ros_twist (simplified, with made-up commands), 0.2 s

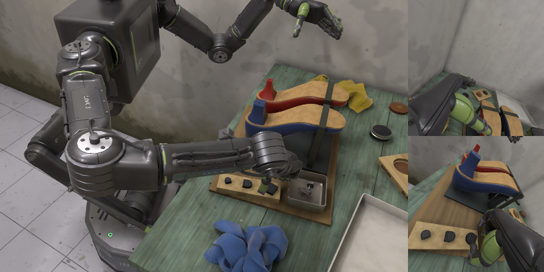R 503 -274 852, -1 0 -100, 41 91 -1, 24, tips 16 20 106, 16 74 108, 6 44 74, -10 40 66, -21 39 60. L 576 120 1064, 18 -90 -40, -98 -14 -13, 96, tips 15 12 123, 21 -106 124, 4 -106 125, -13 -107 122, -28 -104 102. Base. Camera 455 -810 1474, -16 72 -68, 98 22 0

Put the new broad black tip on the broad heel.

right_twist: {linear: {x: 0.019, y: -0.005, z: -0.053}, angular: {x: -0.03, y: -0.01, z: -0.04}}
right_gripper: {position: 0.024}
right_thumb: {thumb_x: 0.000, thumb_y: 0.000, thumb_z: 0.000}
right_index: {index_x: 0.000, index_y: 0.000, index_z: 0.000}
right_middle: {middle_x: 0.000, middle_y: 0.000, middle_z: 0.000}
right_ring: {ring_x: 0.000, ring_y: 0.000, ring_z: 0.000}
right_little: {little_x: 0.000, little_y: 0.000, little_z: 0.000}
left_twist: {linear: {x: 0.000, y: 0.000, z: 0.000}, angular: {x: 0.00, y: 0.00, z: 0.00}}
left_gripper: {position: 0.096}
left_thumb: {thumb_x: 0.000, thumb_y: 0.000, thumb_z: 0.000}
left_index: {index_x: 0.000, index_y: 0.000, index_z: 0.000}
left_middle: {middle_x: 0.000, middle_y: 0.000, middle_z: 0.000}
left_ring: {ring_x: 0.000, ring_y: 0.000, ring_z: 0.000}
left_little: {little_x: 0.000, little_y: 0.000, little_z: 0.000}
cmd_vel: {linear: {x: 0.000, y: 0.000}, angular: {z: 0.00}}
